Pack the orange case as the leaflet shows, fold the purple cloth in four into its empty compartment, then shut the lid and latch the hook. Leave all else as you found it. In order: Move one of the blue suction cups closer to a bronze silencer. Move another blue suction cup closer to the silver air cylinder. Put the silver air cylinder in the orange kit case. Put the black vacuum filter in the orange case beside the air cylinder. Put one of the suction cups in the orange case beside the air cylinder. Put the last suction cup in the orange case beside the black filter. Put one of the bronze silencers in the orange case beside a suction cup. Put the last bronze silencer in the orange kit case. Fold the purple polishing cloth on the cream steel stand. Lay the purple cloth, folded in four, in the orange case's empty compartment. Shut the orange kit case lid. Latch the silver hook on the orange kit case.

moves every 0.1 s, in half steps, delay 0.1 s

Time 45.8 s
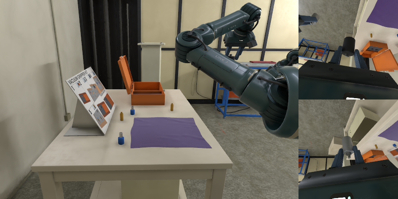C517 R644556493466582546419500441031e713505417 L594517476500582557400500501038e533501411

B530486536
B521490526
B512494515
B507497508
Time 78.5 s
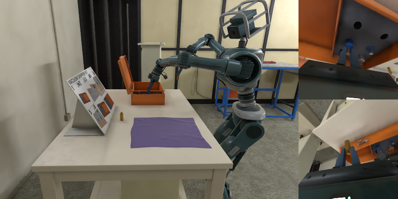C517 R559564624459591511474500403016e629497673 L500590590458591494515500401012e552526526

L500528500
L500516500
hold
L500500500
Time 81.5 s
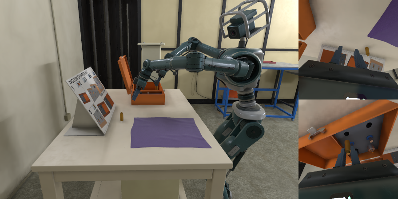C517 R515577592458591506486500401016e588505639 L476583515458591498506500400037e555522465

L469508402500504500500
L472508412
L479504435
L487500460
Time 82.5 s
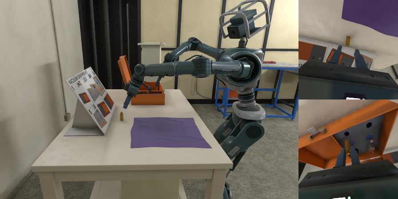C517 R515577592458591506486500401016e588505639 L469584492458591499504501400040e558525458

R500524498 L494518503
R500534498 L487530505500502500500
R500538496 L483540504e487512521
R500536498e493512493 L481542504
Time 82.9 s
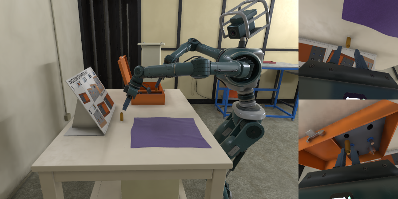C517 R515581592458590506486500401016e587507639 L467588493458591499504500400040e557526460

R500530500e495508493 L482536502
R500530500 L486528500
R500536500 L490522501
R500532500
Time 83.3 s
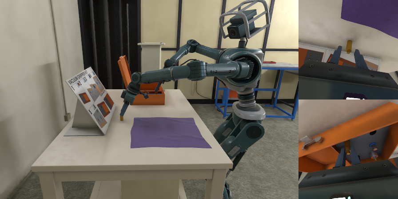C517 R515588591458591506486500401016e586509637 L464596493458591499503500400040e554530465

R502526500 L498504500
R502516500
R500506500
hold
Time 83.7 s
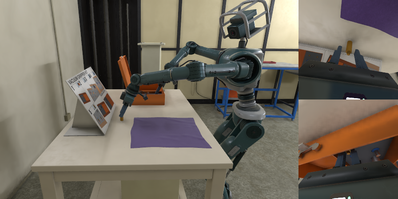C517 R515594591458591506486500401016e584512637 L463597493458591499503500400040e554531465

L502500500500500500460
hold
hold
hold
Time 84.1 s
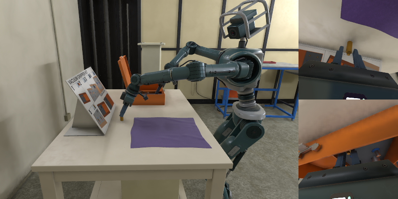C517 R515594591458591506486500401016e584512637 L463597493458591499503500400021e554531465

hold
hold
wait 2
R500500500500500500514 L500486500
R500498500 L502470502
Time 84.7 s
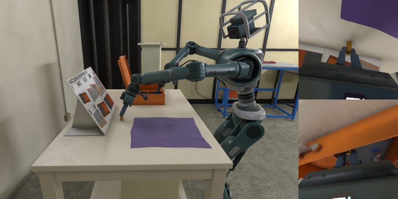C517 R515594591458591506486500401016e584512637 L463597493458591499503500400016e554530465

R500488500 L510446515
R500472500 L521428531
R502446500 L531414546500502500500
R510426503 L538414555
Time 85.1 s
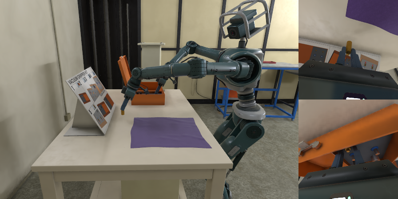C517 R515590591458591506486500401030e586509638 L466585498458591499503500400016e555523463

R530424518500502500500 L545422566500504500500
R552436536500504500500 L550432574
R570454553500506500500 L557452583500504500500
R579468562500506498500e563460564 L560472590e498470518
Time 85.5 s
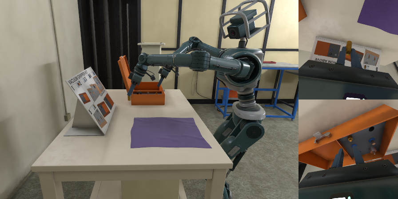C517 R522575596458590506485500401030e595500647 L476569512457590500501500400016e557516463

R583476566500508498500 L564488592500504500500
R585476566500508498500 L563496594
R585476566500508498500 L563500594500502498500
R583476566500508500500 L563502594500504498500
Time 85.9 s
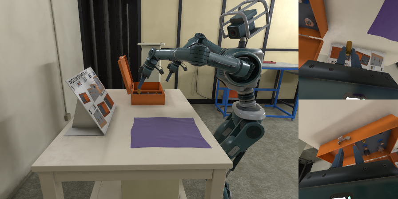C517 R540569609458590508480500402030e610495661 L489567531457590501499500400016e555512470

R579478564500506500500 L563504594
R570480555500506498500e579502548 L563510594500504500500
R552486540 L563520594
R531492526502504498500 L560530588500504500500e486496565
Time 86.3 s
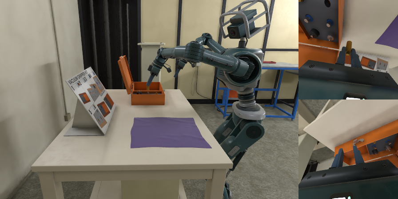C517 R556565621458590510475499403030e627496671 L503568551457590502496500400016e552510481

R515496512 L555538581e488500565
L548542570
L534534550500502498500
L521522531
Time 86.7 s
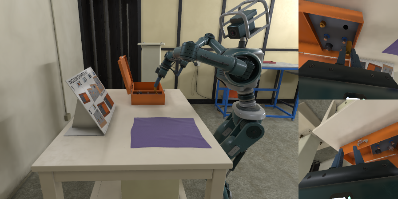C517 R559564623459591511474500403030e629496672 L515576567458591502495500400016e550511494

L508510515
hold
L500500500
hold
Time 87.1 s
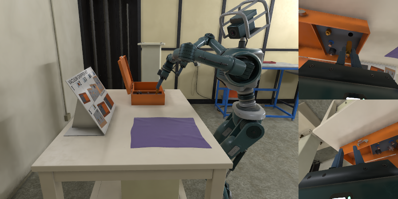C517 R559564623459591511474500403030e629496672 L516578570458591502494500400016e549512495

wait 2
L500512500
L500526500
L500538500
L500542498
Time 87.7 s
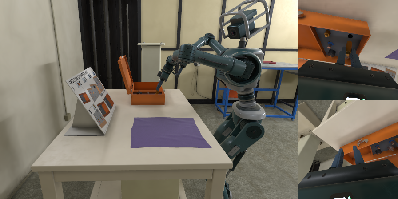C517 R559564623459591511474500403030e629496672 L516583570458591502494500400016e549514496

L500538498
L500532500
L498530500
L500532500
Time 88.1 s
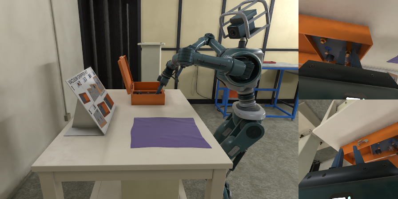C517 R559564623459591511474500403030e629496672 L516589569458591502494500400016e548517496

L500532500
L500528500
L500518500
hold
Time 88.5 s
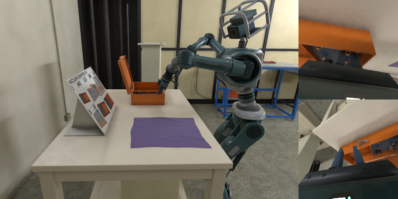C517 R559564623459591511474500403030e629496672 L516596569458591502494500400016e548521497

hold
hold
L500498500500500500514
hold
L500500500
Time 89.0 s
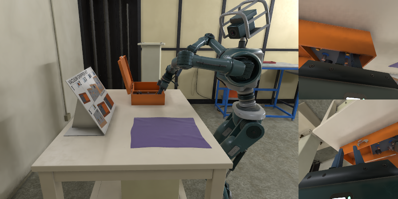C517 R559564623459591511474500403030e629496672 L516596569458591502494500400026e548521497

hold
L500496500
L500488500
L500472500
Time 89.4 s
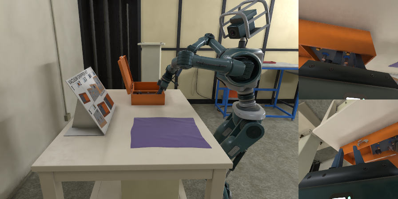C517 R559564623459591511474500403030e629496672 L516595569458591502494500400030e548521497

L502454500
L504442498
L506438499
L506448499
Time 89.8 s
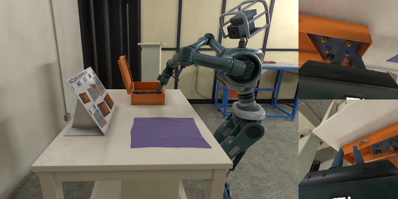C517 R559564623459591511474500403030e629496672 L517584569458591502494500400030e549515495

L504464500
L502482500
L500492500
hold
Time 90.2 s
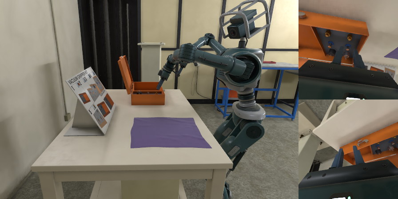C517 R559564623459591511474500403030e629496672 L517579569458591502494500400030e549513495

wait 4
L500502500
hold
L500502500
hold
hold
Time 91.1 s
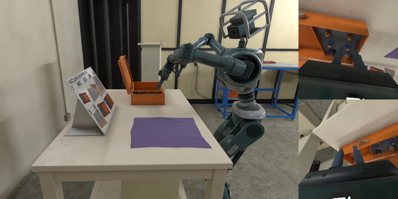C517 R559564623459591511474500403030e629496672 L517579569458591502494500400030e549513495

B499501500
B494503500
R500500500 B486508500
B475514500
B464519501
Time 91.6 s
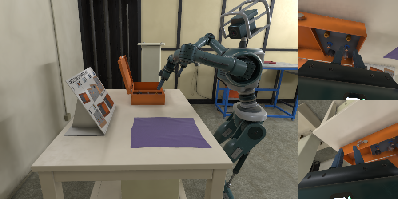C517 R562564621459591511474500403030e633496668 L520579566458591502494500400030e554513491

B455524501
B449528501
B444530501
B441531501
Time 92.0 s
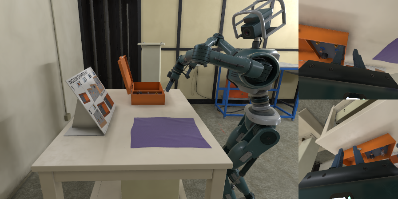C517 R575564608459591511474500403030e645496656 L534579553458591502494500400030e566513479

B441532501
B443532501
B446530501
B450527501
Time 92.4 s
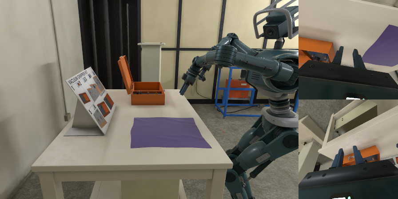C517 R598564585459591511475500403030e670496632 L557579531458591502495500400030e592513455

B457523501
B466518501
L498502502500500500500 B476513500
B487507500
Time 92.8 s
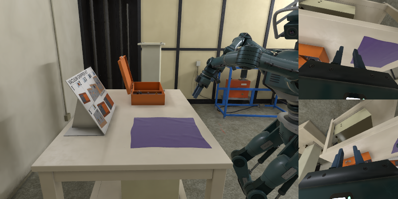C517 R611564573459590511475500403030e681496622 L570579518458591502495500400030e603513444

B499503502
B511505508
B523511517
B534519527
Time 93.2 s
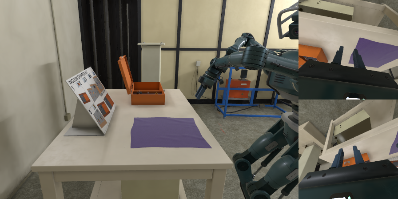C517 R610564569459590510476500403030e676496618 L570579514458591501496500400030e602513439

B543525535
B550530541
B554532544
B554532544
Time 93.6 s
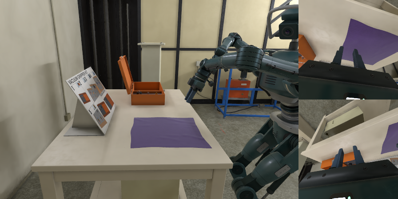C517 R586564555458591506485500401030e650496611 L551579496458591498505500400030e591513426

B552530542
B547527538
B539522532
B528516523
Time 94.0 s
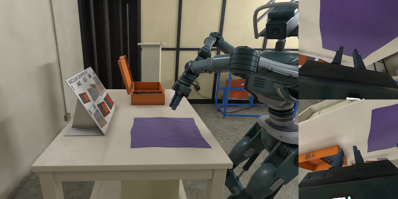C517 R553564529458591501499500400030e606496592 L526579467459591492519500402030e574513401

B516510514
hold
hold
hold
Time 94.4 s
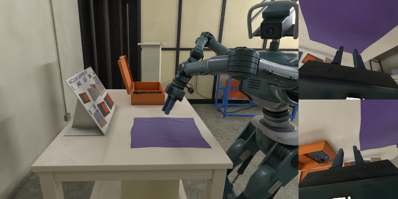C517 R545564522458591499502500400030e598496588 L520579458459591491522500403030e572513396

hold
hold
hold
hold
